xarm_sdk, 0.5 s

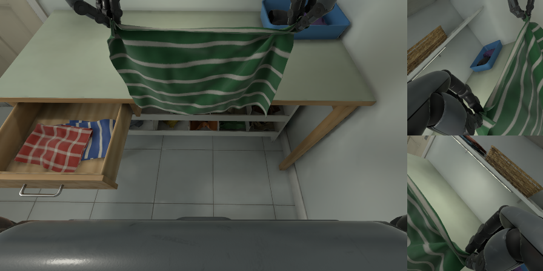R 485 -182 1113, 20 8 -98, 90 38 22, 0, tips 15 38 124, 24 54 125, 6 53 126, -13 47 121. L 485 186 1113, 15 -14 -98, -72 66 -21, 0, tips 17 -46 121, 25 -60 123, 6 -46 124, -13 -49 121. Base. Head 0 60. Camera 115 0 1310, 50 0 -87, 0 -100 0
right.set_servo_cartesian([485.2, -182.1, 1113.4, 167.5, 0.3, 113.0])
right.set_gripper_position(0)
right.move_thumb(15.2, 37.8, 123.5)
right.move_index(24.1, 53.6, 125.0)
right.move_middle(5.6, 53.0, 126.2)
right.move_ring(-12.6, 47.5, 120.6)
left.set_servo_cartesian([485.1, 186.3, 1113.1, -168.1, -0.3, -132.3])
left.set_gripper_position(0)
left.move_thumb(17.3, -46.0, 120.8)
left.move_index(24.7, -59.7, 123.5)
left.move_middle(5.6, -45.7, 124.1)
left.move_ring(-12.8, -49.3, 121.3)
base.move(0.0, 0.0, 0.0)
head.move(0.1, 60.2)

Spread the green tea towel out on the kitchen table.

right.set_servo_cartesian([486.3, -182.1, 1071.8, 169.0, 0.2, 113.2])
right.move_thumb(18.3, 51.7, 118.5)
right.move_index(23.1, 44.9, 121.6)
right.move_middle(5.6, 45.3, 122.5)
right.move_ring(-12.2, 48.1, 120.5)
left.set_servo_cartesian([484.4, 186.1, 1071.8, -169.3, -0.4, -132.2])
left.move_thumb(20.6, -65.2, 111.1)
left.move_index(23.7, -48.4, 119.3)
left.move_middle(5.6, -38.4, 119.8)
